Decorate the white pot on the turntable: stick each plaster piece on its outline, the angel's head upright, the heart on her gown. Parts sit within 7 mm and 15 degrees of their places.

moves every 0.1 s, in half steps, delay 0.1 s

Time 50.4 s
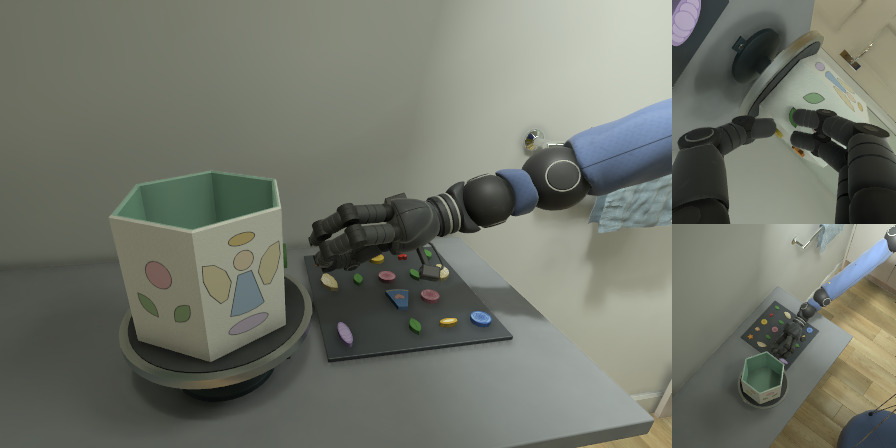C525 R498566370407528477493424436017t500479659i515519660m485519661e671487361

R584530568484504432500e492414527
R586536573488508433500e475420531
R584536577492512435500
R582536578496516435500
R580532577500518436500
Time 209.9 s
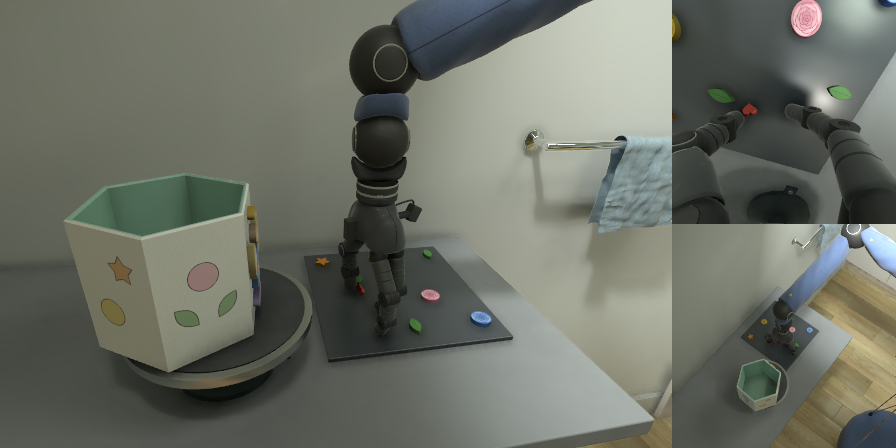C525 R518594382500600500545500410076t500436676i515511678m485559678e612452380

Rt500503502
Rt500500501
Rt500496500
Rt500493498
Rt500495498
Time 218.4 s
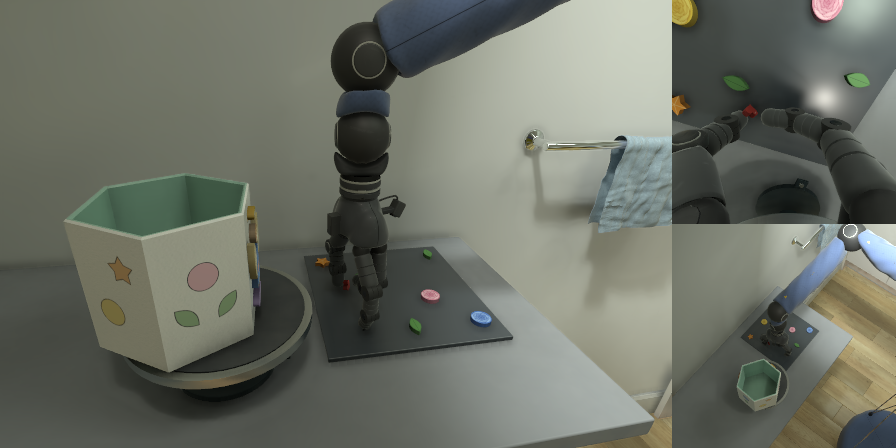C525 R512593385500600500545500411060t500439677i515484654m485559678e606453380

Ri500499497
hold
hold
Rt500501500
R496496505t500503500
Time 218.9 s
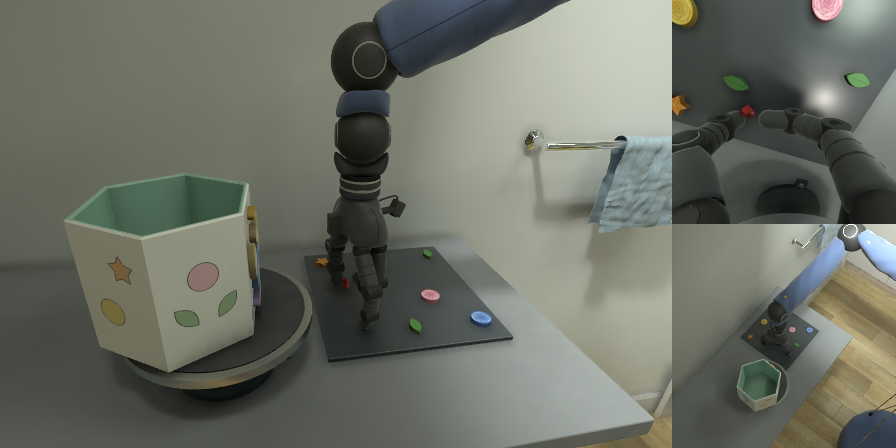C525 R512593385500600500545500411062t500436677i515483650m485559678e606453380

R491496511t500504499
R487498514
R489498515t500502499
R489496515t500501499
R490496513t500501499
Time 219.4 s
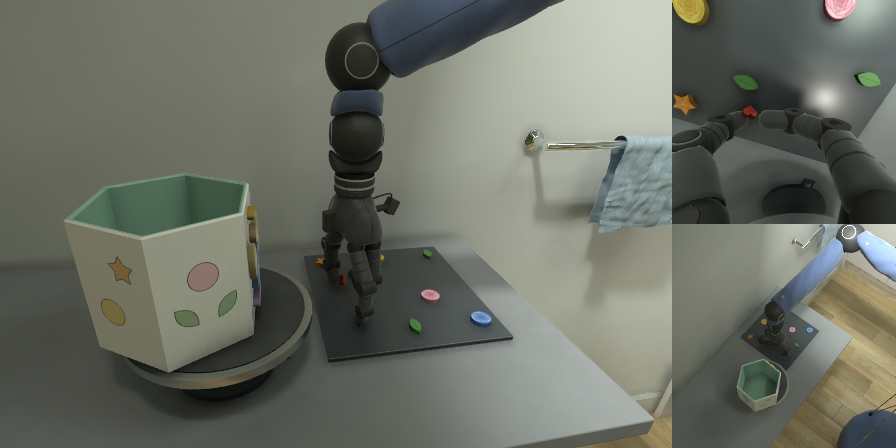C525 R510593388500600500545500411057t500441676i515483650m485559678e604453380

R492496508t500501499
Rt500501499
Rt500502499
Rt500503499
Rt500503499
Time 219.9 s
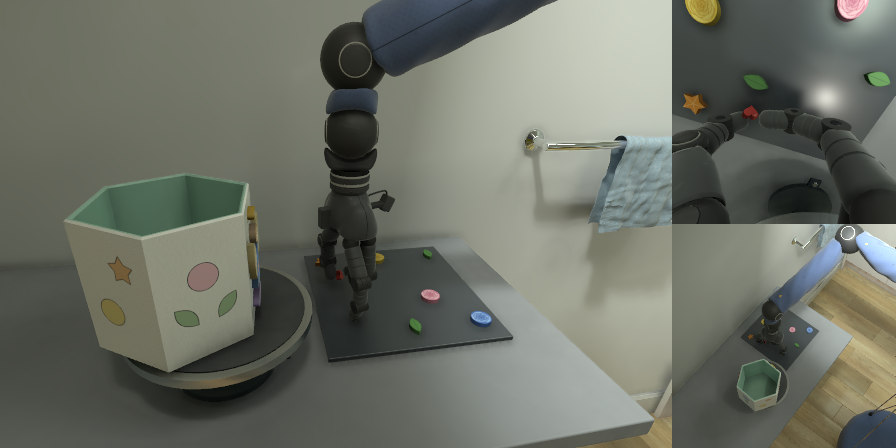C525 R508593390500600500545500411055t500443674i515483650m485559678e603453380

Rt500503499
Rt500502499
Rt500501498
Rt500499498
Rt500498498
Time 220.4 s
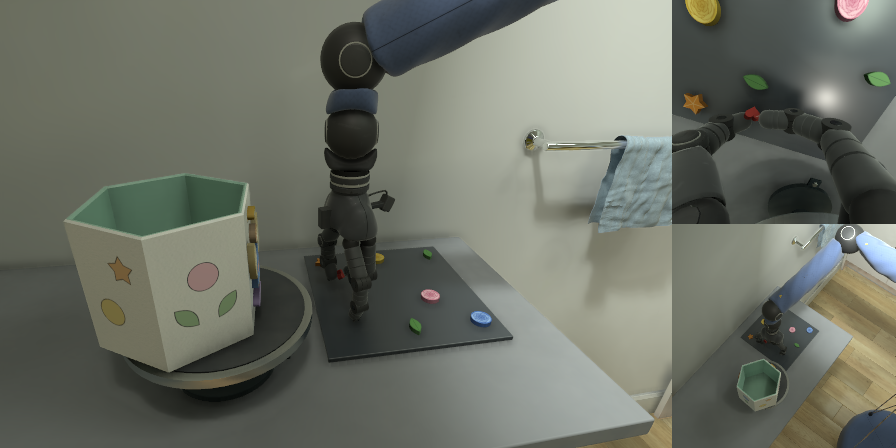C525 R508593390500600500545500411051t500447672i515483650m485559678e603453380

Rt500498498
hold
Rt500500499
Rt500502499
R502498496t500505499
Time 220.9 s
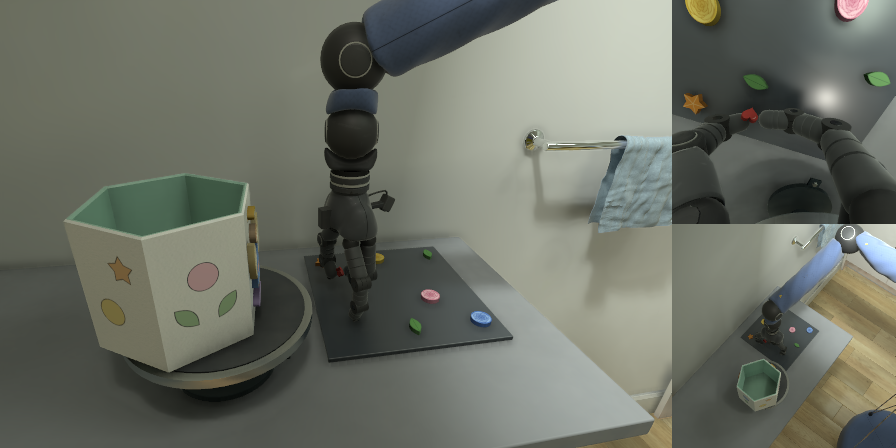C525 R508593390500600500545500411053t500445669i515483650m485559678e603453380

R507496490499500502500t500507499e511500500
R514494484497500507500t500508499e527502503
R519494482492500514500t500508499e560508503
R521496481488500521500e582516501
R521494483487500525500t500502499
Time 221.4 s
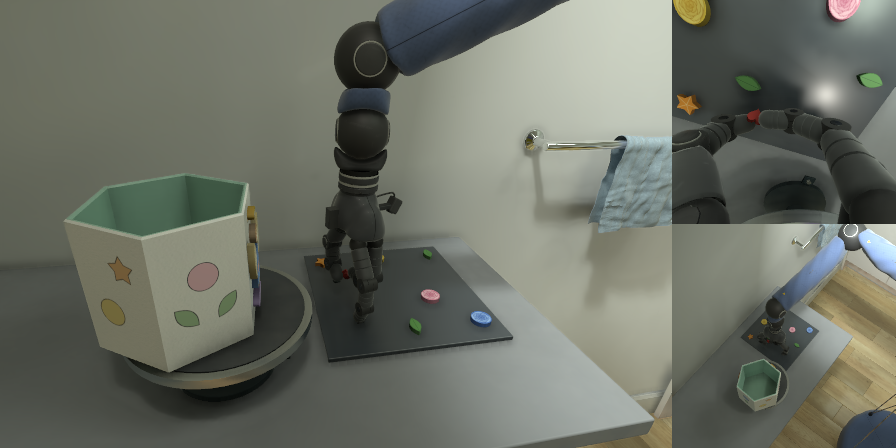C525 R511593388495600498545500411044t500454668i515483650m485559678e609453380

R519494482486500527500t500497498
R518496484486500527500t500493498
R519498482487500529500t500493498
R520498485487500529500t500494498
R521498487485500528500t500498499
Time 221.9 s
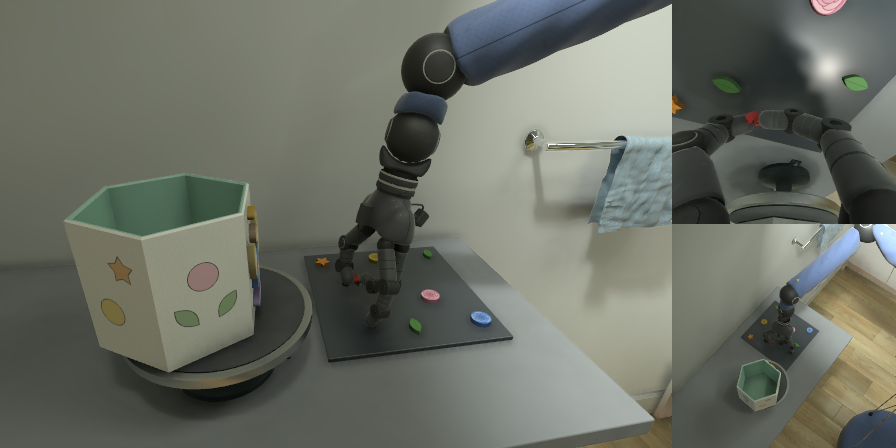C525 R515592384473595486545500411047t500451666i515483650m485559678e633458379

R522500490486500527500t500502502
R522502490486500527500t500508503
R521502492485500528500t500511503
R525504493485500528500t500512502
R525504493485502528500t500510500e559528476
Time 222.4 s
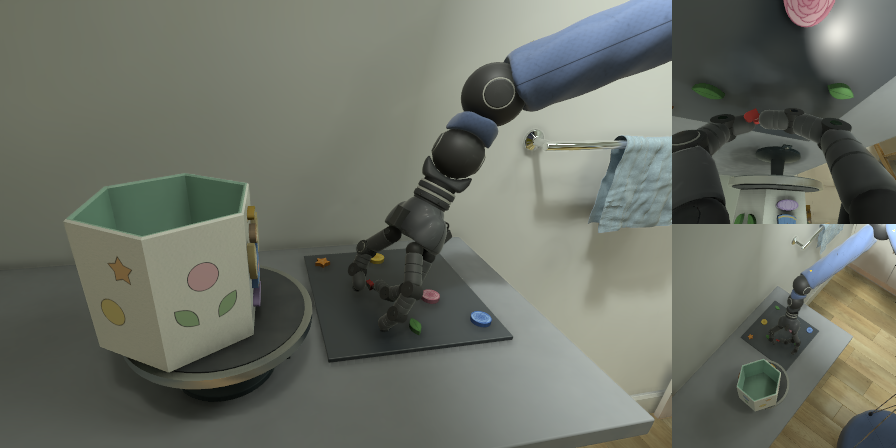C525 R520592381452584475545500411044t500454667i515483650m485559678e653465373

R521504492488502527500t500504499i500498498e549526478
R510508487489500524500t500494498i500497497e535534480
R497512481491500520500t500493498i500496496e517538486
R482512481t500493498i500497498
R473508482498500505500t500492498i500500501
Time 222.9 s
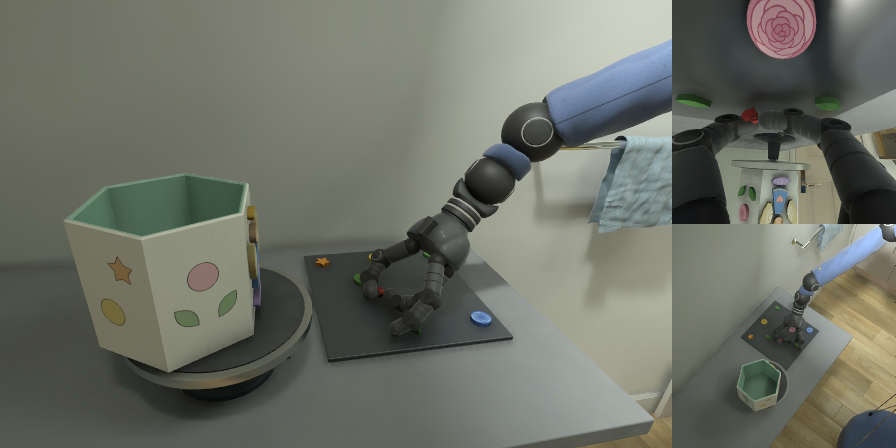C525 R523594378435569467545500411041t500456667i515481648m485559678e664472368

R473504486t500491499i500502502
R483502490
R490498493t500499501
Rt500506503
Rt500511503
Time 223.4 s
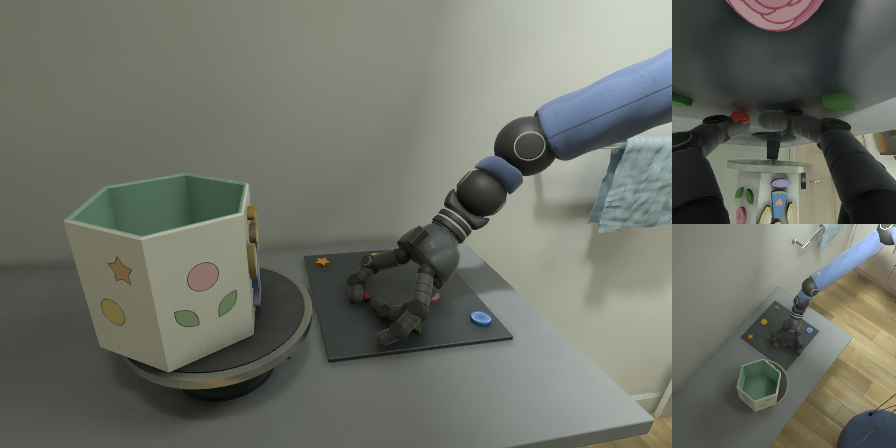C525 R518596376433567467545500411051t500446665i515482649m485559678e662475369

Rt500513502
Rt500514500
Rt500508499
Rt500498498
Rt500493498
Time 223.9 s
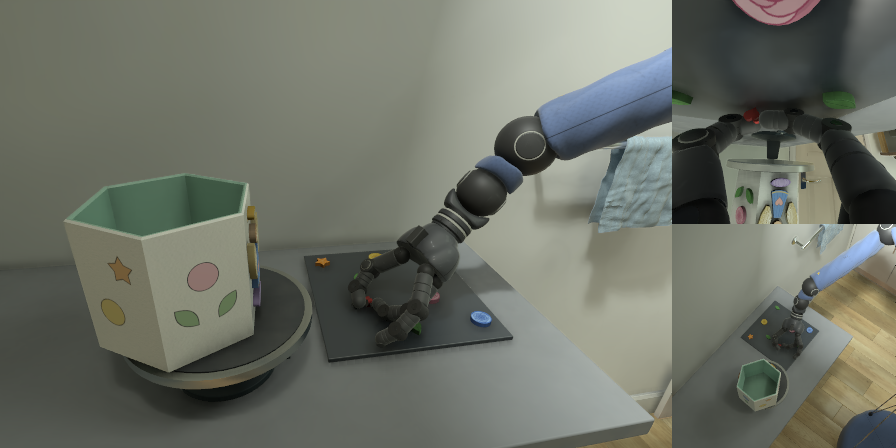C525 R518596376433567467545500411036t500462668i515483650m485559678e662475369

Rt500489501
Rt500506501
Rt500504506
Rt500504506
Rt500504506
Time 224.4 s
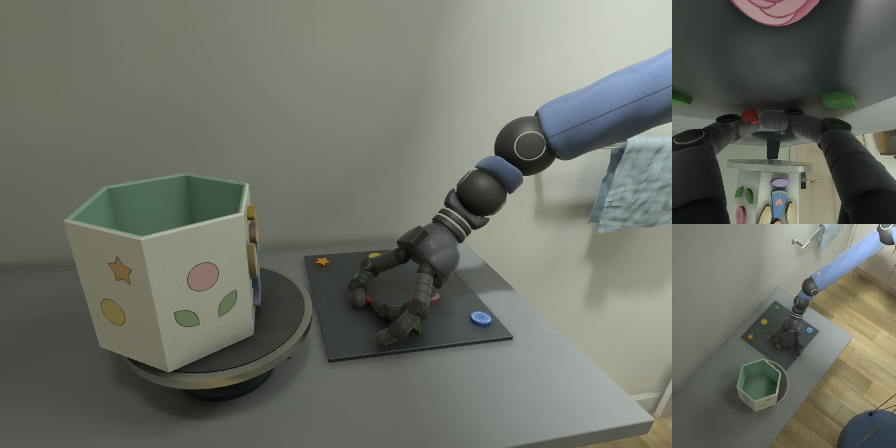C525 R518596376433567467545500411038t500460668i515483649m485559678e662475369

Rt500500506
Rt500494505
Rt500483504
Rt500478503
Rt500478502
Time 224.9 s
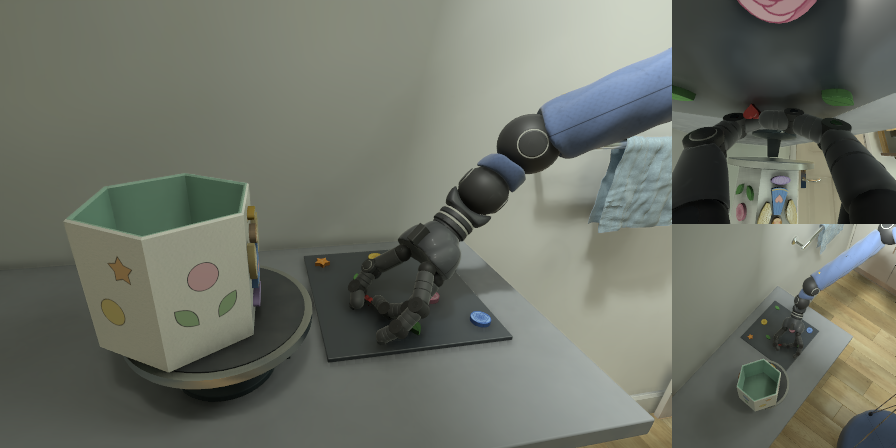C525 R518595376433566467545501411037t500461675i515483649m485559678e662475368

Rt500477501
R501508498t500477499
Rt500478498
Rt500483499
Rt500495503
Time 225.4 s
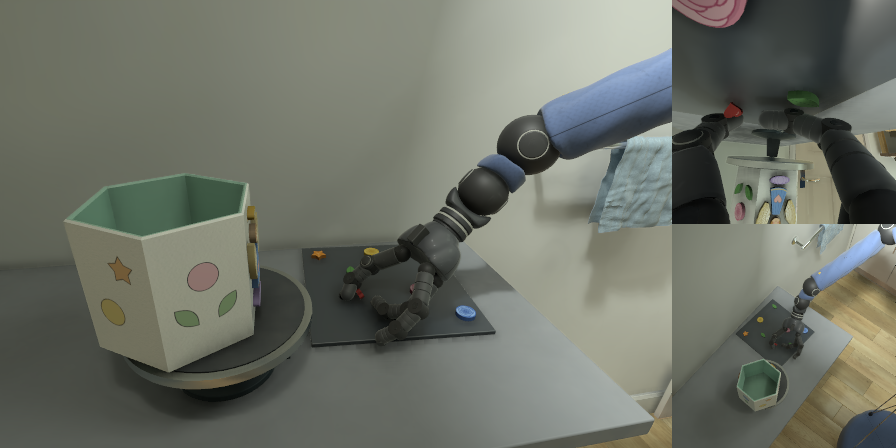C525 R518595376432566468545502411067t500431676i515483649m485559678e662475368

Rt500503505
Rt500506504
Rt500508503
Rt500508503
Rt500508503
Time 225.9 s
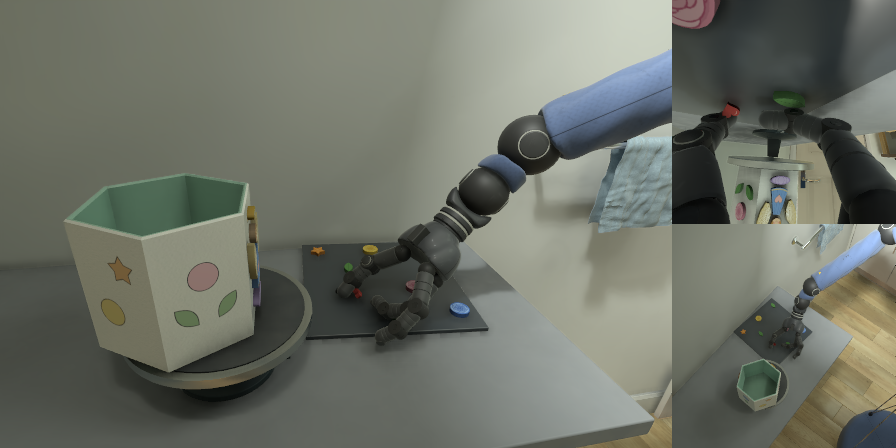C525 R518595376432566468545503411073t500425679i515483649m485559678e663475368

Rt500508503
Rt500509503
Rt500508503
Rt500505502
Rt500500501
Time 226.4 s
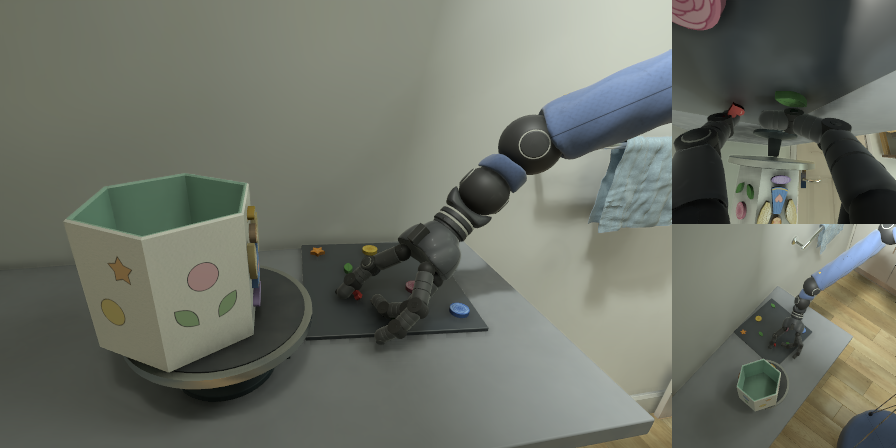C525 R518594376432566469544503410070t500428682i515483649m485559678e663475368

Rt500494499
Rt500489497
Rt500483494
Rt500482493
Rt500484493
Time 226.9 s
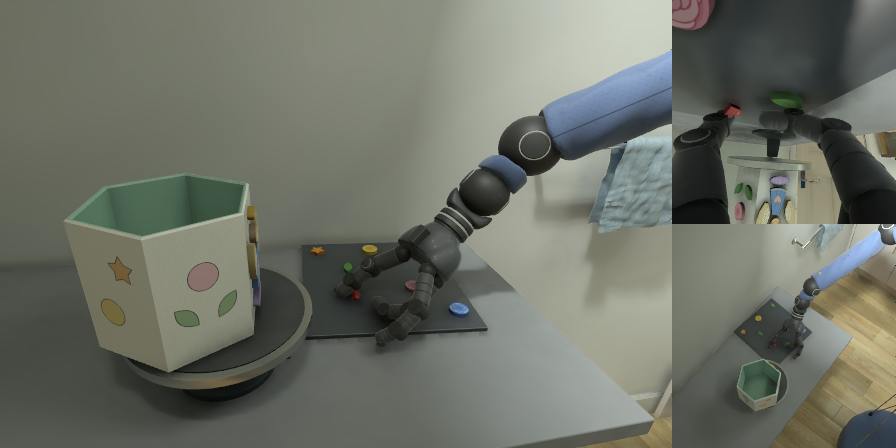C525 R518595376432566468545503411080t500418680i515483649m485559678e663475368

Rt500492497
Rt500503502
Rt500508505
Rt500508504
Rt500508504
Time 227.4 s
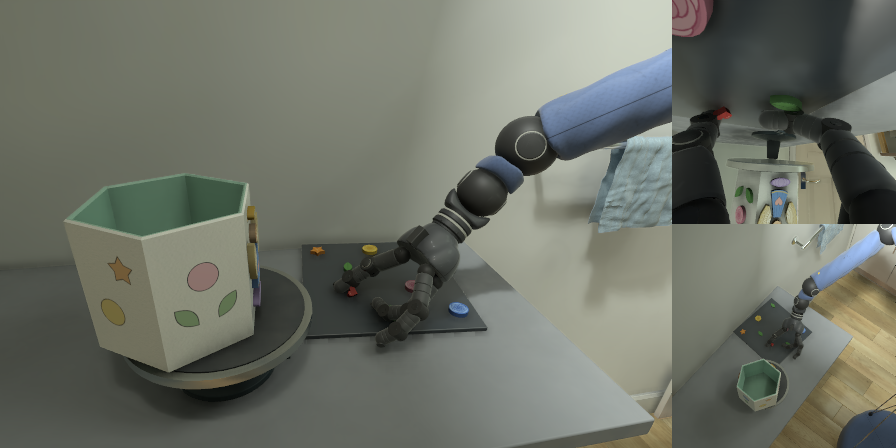C525 R518596376433567467545501411092t500406676i515483649m485559678e662475369

Rt500508504
Rt500509504
Rt500505503
Rt500499500
Rt500491496
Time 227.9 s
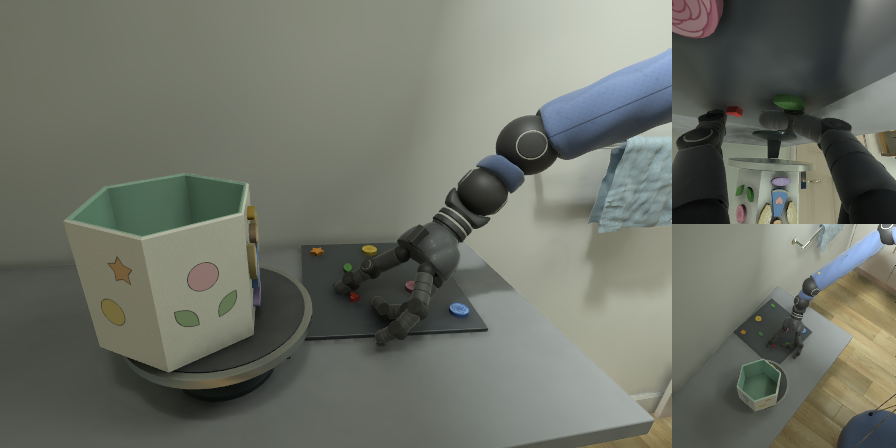C525 R518595376433567468544501410087t500411679i515483649m485559678e662475369

Rt500486493
R500502496t500489494
R501502494t500495497
R504500486
R508498477
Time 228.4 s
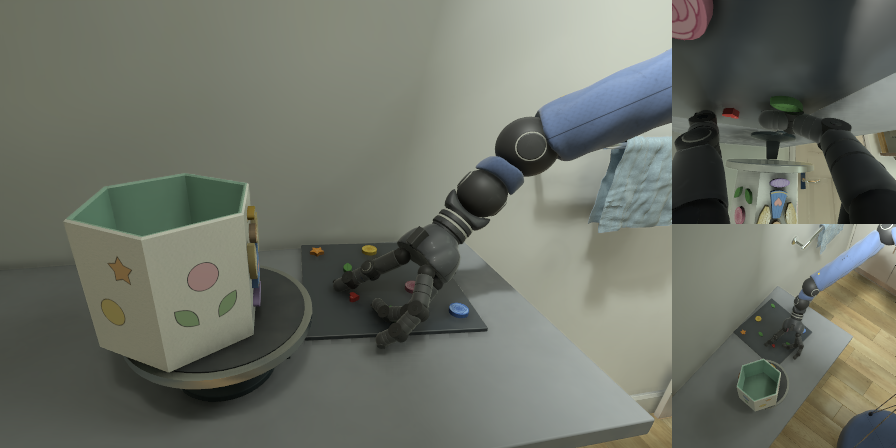C525 R518596375433567467545501411099t500399673i515483649m485559678e662475369

R512498468
R513498466
R515498467
R513498466
R507492468
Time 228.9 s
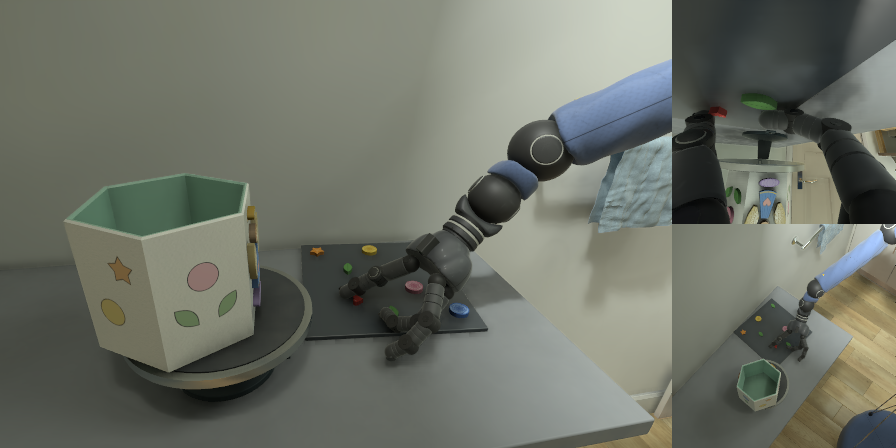C525 R521596369433567467545500411100t500398672i515483649m485559678e666475367

R503482473
R497472481
R496468485
R493466486
R492468488e503482503
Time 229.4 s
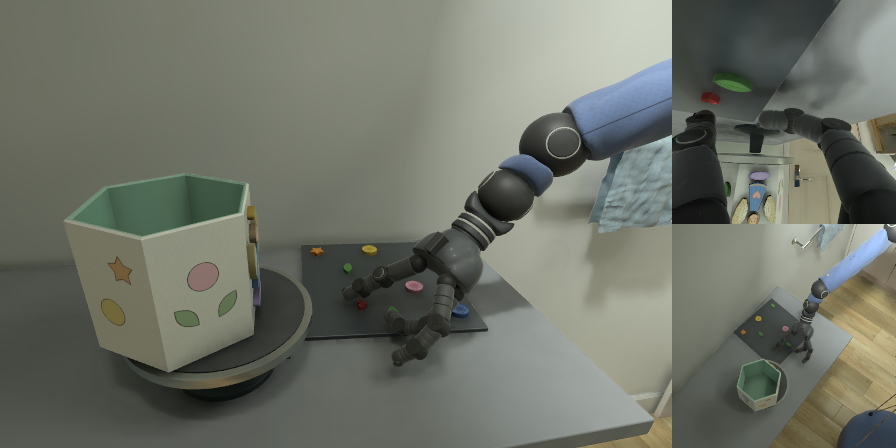C525 R522592363433567467545500410100t500398672i515483649m485559678e670474366

R495478491e498488504
hold
R499496497
hold
R499496497t500510504i500514511m500498500
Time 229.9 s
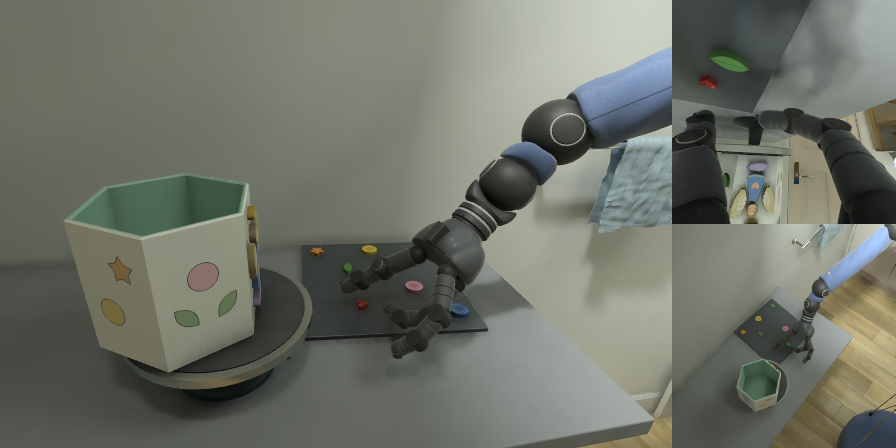C525 R521587362433567467545500411100t500398672i515483649m485559678e670471366

R503484499503498499500t500520504i500563527m500489500
R505464502503494499500t500519503m500488500
R502436505507484499500t500513500m500490498
R494412508514474498500t500514500
R481392509522464494500t500519500m500498499
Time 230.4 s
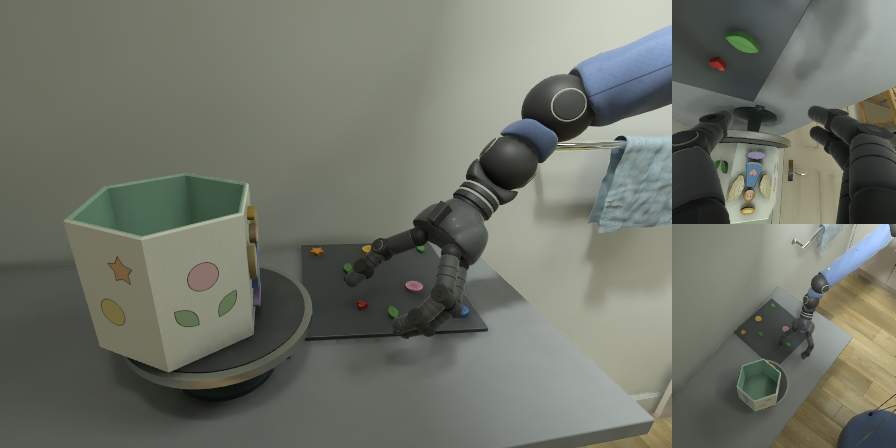C525 R522578363436568464551503414101t500421677i515543676m485546677e671467367

R465382504525458493500t500521500e442416533
R448382499526456492500t500519499e414408541
R437386494526456490500t500514499
R425392491529454489500t500499500m500499500
R418398488530454487500t500502500i500497500m500496500
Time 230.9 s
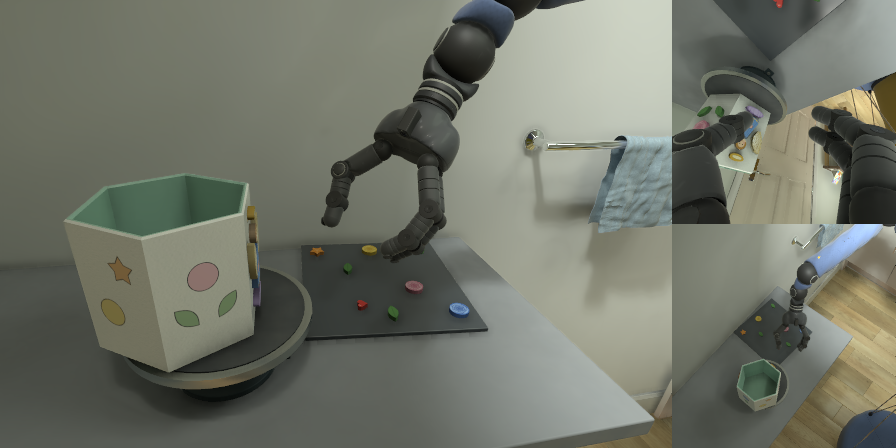C525 R511550363454580461579516441074t500449676i515545676m485546677e655447374

R412408485533456484500t500502499i500500501m500499500
R411416483535456485500t500507500i500497500m500497500
R414430482536456483500t500510499i500494499m500495499
R420442484538458479500t500503499i500501500m500502500
R430454485538458478500
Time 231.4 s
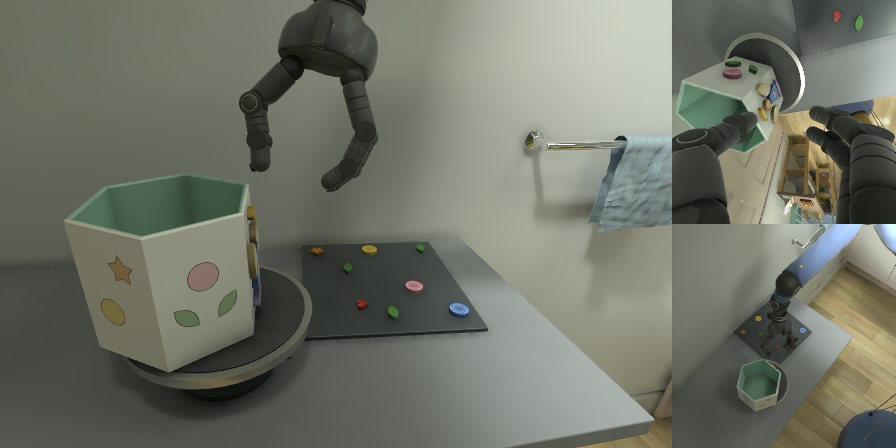C525 R490530360479594474597516481064t500455676i515541676m485541676e618422379

R445466487541460477500
R464484488538466479500
R482502492526478485500i500501500
R495512496515488491500
hold
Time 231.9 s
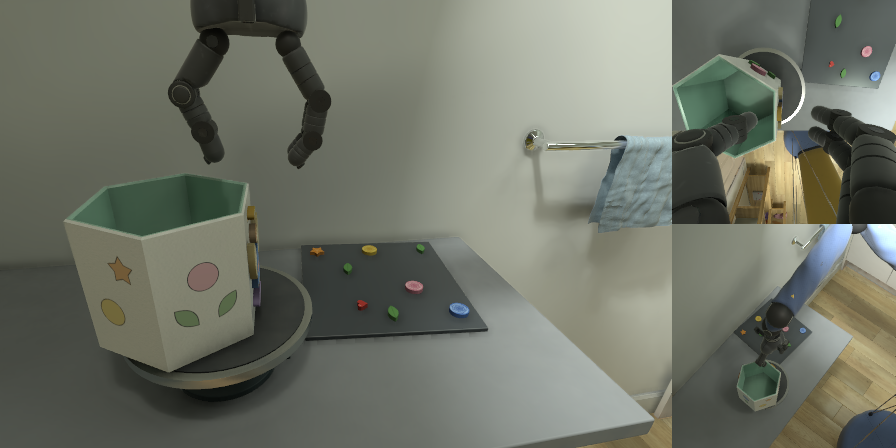C525 R480526359499600498599501512069t500453675i515545677m485545677e584403371

hold
hold
hold
hold
R497522497
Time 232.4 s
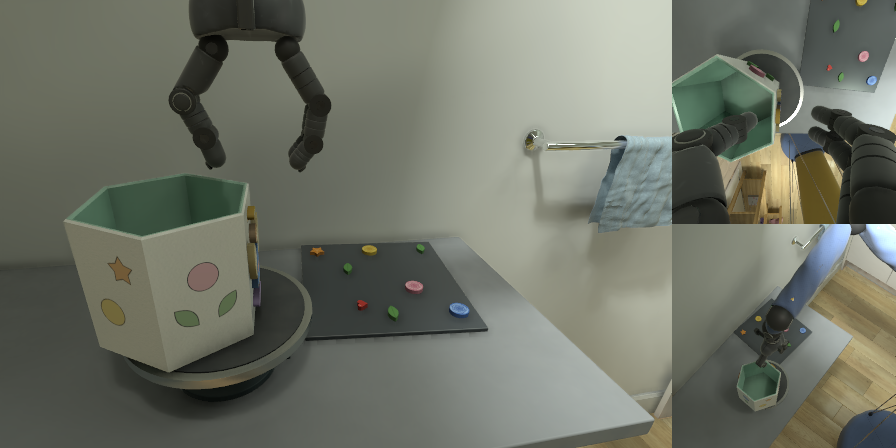C525 R480527359500600500599500513069t500453675i515545677m485545677e582403370

R499550497
R501576498
R501586498
R499590497
R499586497
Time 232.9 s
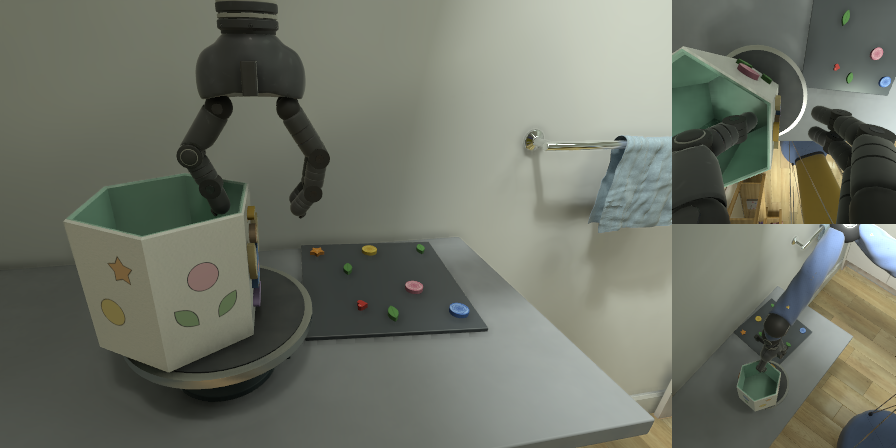C525 R480544359500600500599500513069t500453675i515545677m485545677e579412372

R500568496e485544504
R500546496
R499520497
hold
hold
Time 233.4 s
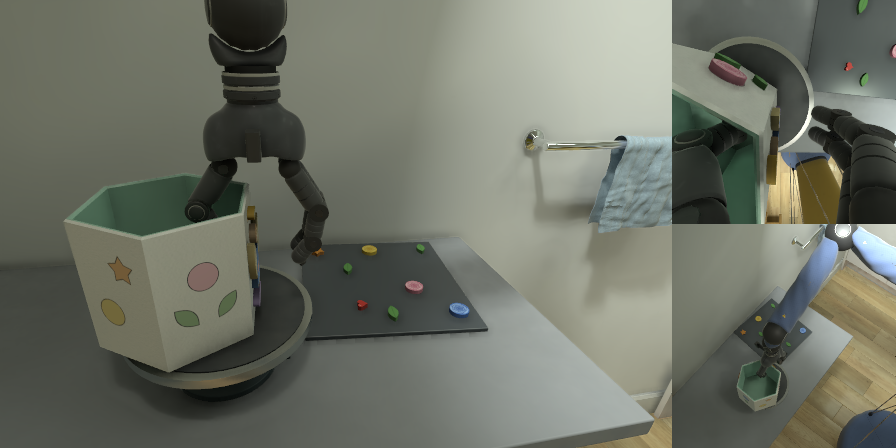C525 R480557359500600500599500513069t500453675i515545677m485545677e576422373

R501498498
hold
hold
R508496497
R518496499
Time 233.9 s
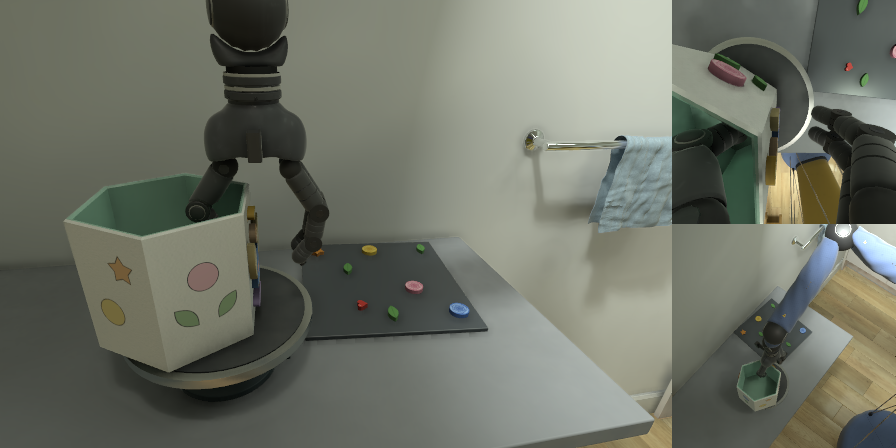C525 R480557359500600500599500513069t500453675i515545677m485545677e576422373

R523496503
R523498503
R521498503
R520498504
R524498506501500498500
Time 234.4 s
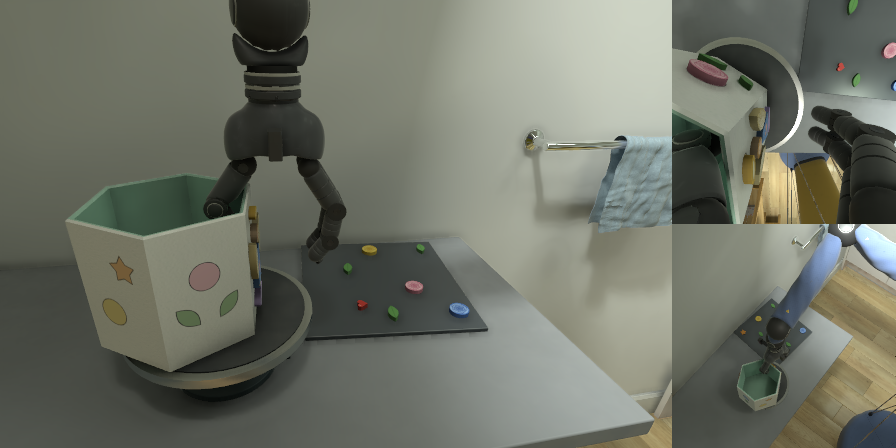C525 R485557360499600500599501513073t500450675i515545677m485545677e581421375

R525498507t500504500
R524498506t500504500
R522498505t500505500
R520498504
R518498504
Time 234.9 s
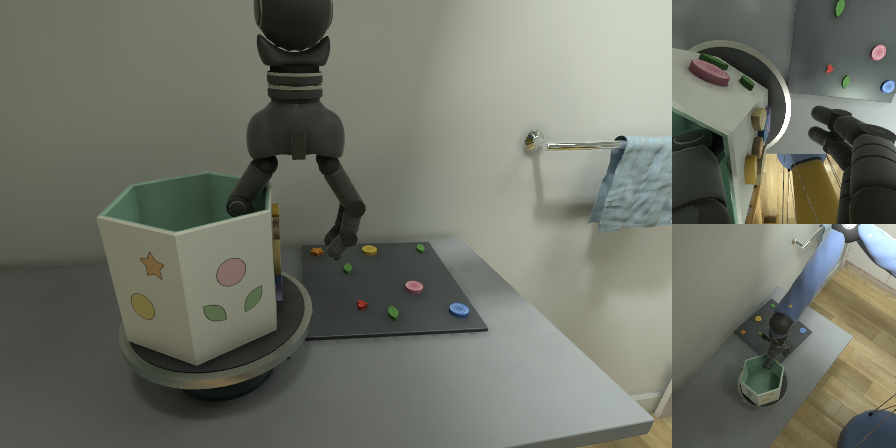C525 R491557363500600500599500513070t500452675i515545677m485545677e587421376

hold
R504498500t500503500
hold
hold
R483476495t500501500i500496494m500496494
R468450493t500499500i500489483m500488483
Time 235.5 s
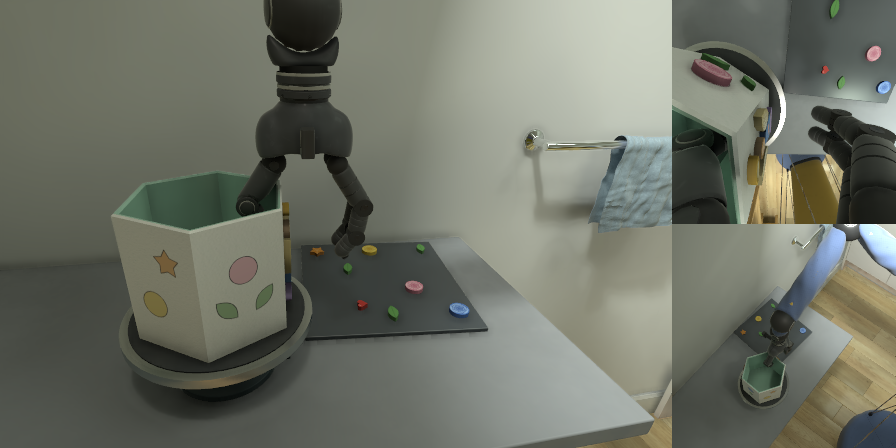C525 R493557363500600500599500513069t500454675i515545676m485545676e589421376

R473414492i500489485m500489485e488450488
R490390493i500490491m500490491e512432488
R508374497i500490497m500491497e530426487
R529382500i500489499m500487499
R567420508i500488500m500488500
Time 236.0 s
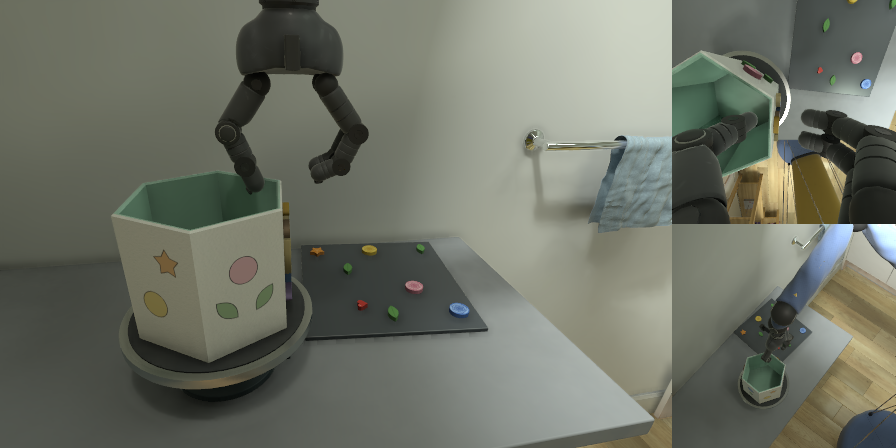C525 R490532363500600501599500513052t500453675i515527660m485528660e590407373

R601466514t500501501i500502499m500502499
R619508522498502499500t500484501i500498500m500498500e613508511
R611536525t500485501i500496500m500496500e598524511
R578570532501504498500t500482500i500495500m500495500e563546515
R541598536501506498500t500487500i500496500m500496500e523564517
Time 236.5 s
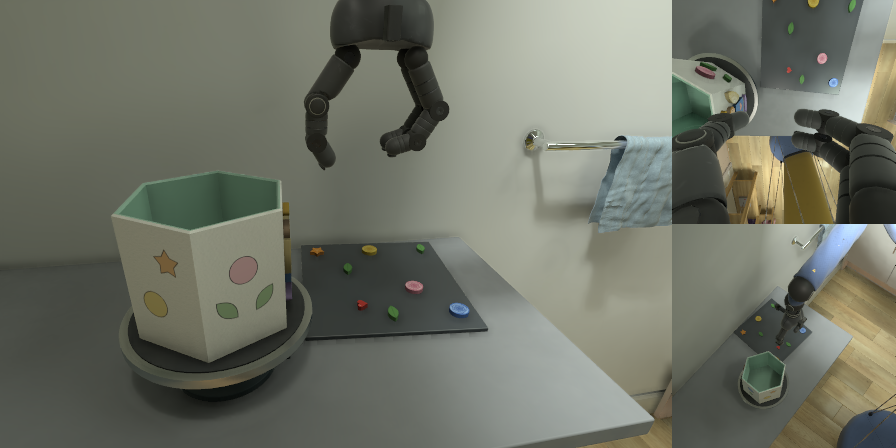C525 R516530369499600500599501512057t500440677i515520660m485519660e615403374

R507614538501506498500t500490500e490572517
R487618538500506500500t500494500e473576516
R482618536500506500500t500487501e465576515
R484618537502506501500t500492502i500498499m500498499
R482614536t500499502i500497498m500497498
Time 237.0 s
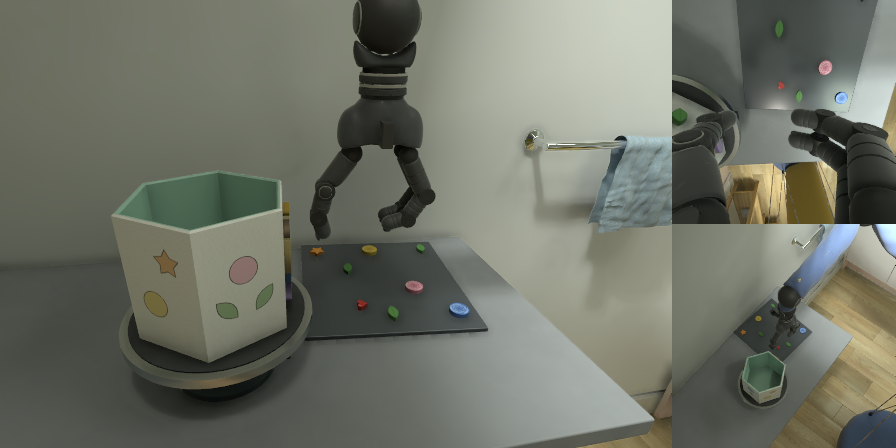C525 R517561379501600499600499507073t500422678i515517660m485517660e613420379

R483610534502504501500
R488594523
R490574513t500502500
R496546505e487530501
R498524499
